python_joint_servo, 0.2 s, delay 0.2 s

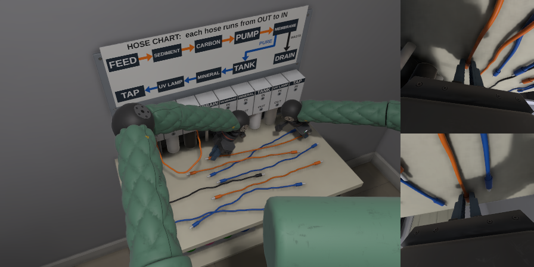R joints 95 57 -114 99 -115 89 -49, 790 -496 799, 5 -50 -86, 100 10 0, 12. L joints 102 3 -125 83 -82 86 -17, 791 -58 799, 2 50 -86, -100 2 -1, 12. Torso joints 597. Camera -41 217 1827, 68 -18 -71, -28 -96 -3
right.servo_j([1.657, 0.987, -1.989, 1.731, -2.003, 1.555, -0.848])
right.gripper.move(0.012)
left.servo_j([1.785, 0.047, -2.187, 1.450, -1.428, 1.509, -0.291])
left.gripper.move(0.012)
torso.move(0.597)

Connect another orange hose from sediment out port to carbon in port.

right.servo_j([1.722, 0.999, -1.955, 1.780, -2.022, 1.551, -0.983])
right.gripper.move(0.000)
left.servo_j([1.884, 0.081, -2.150, 1.546, -1.468, 1.518, -0.381])
left.gripper.move(0.000)
